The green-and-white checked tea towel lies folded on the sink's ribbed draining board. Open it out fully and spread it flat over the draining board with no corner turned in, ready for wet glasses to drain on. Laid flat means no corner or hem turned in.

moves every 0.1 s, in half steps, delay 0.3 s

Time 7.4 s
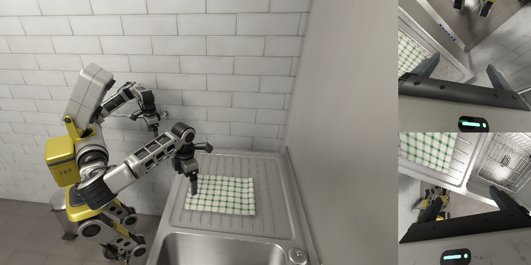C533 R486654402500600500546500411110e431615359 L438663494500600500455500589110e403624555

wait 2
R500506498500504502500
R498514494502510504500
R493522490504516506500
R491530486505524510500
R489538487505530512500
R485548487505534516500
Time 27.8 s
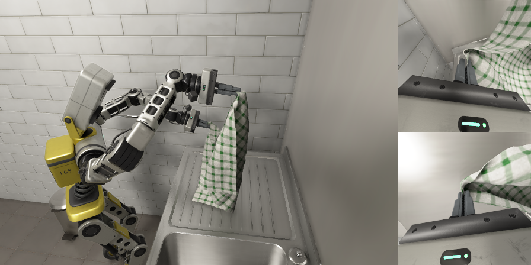C533 R535576426598514486484597484002e445604383 L516653504596526487475549417002e407634555

R550542459492490500500 L533424558521490489500
R548542461492490502500 L533422558521490489500
R548542461492488502500 L535424558523490489500
R550544461492488502500 L535424558523492489500
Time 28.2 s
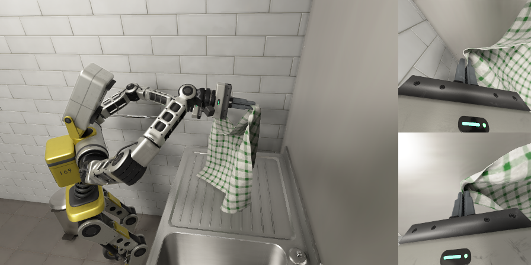C533 R546585418599514492484596478002e447611377 L524636516598518496485565425002e405625552

R550544459494490500500 L535424558523492489500
R548542463494490500500 L535428558521490489500
R541534470494492502500e506508500 L529436549519492489500
R533528474494494502500 L524446539518494491500
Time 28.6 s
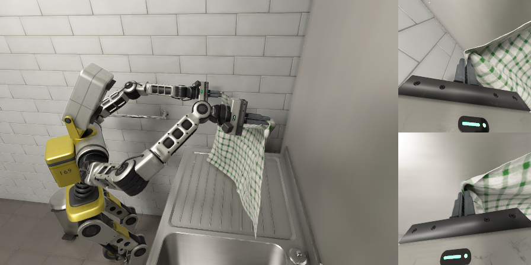C533 R557595409599516500485594471002e449618373 L531620529599510505495577437002e407620545

R523520481494496500500 L520450529514494491500
R519518483496496500500 L515464521510496493500
R511510489 L509488518e523528447
R504502496 L503502514e511514473
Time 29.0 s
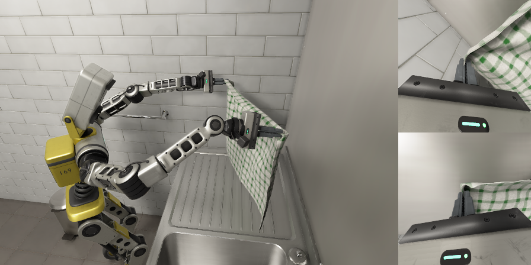C533 R565602403598517505486593466002e450621373 L537606539599502511504585448002e411621536

Le502504492
hold
hold
hold
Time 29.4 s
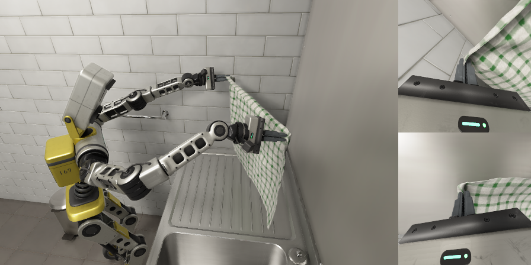C533 R567604401598517506486593465002e451622373 L539604541599500512506586450002e416626525

hold
hold
L500500502500498500500
hold
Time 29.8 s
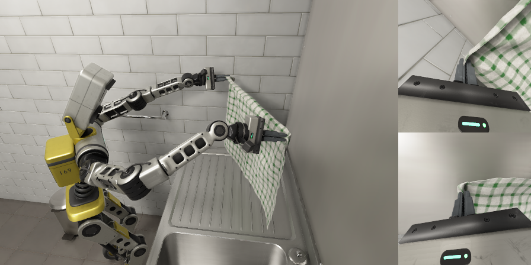C533 R567604401598517506486593465002e451622373 L539604541599500512506587450002e416627525

hold
hold
hold
hold
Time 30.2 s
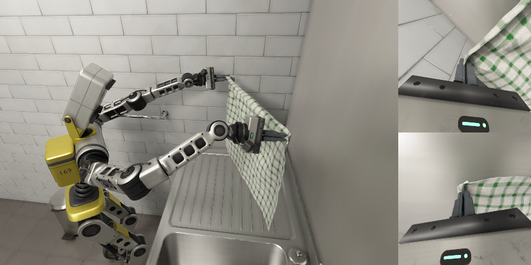C533 R567604401598517506486593465002e451622373 L539604541599500513507587450002e416627525

hold
hold
hold
hold
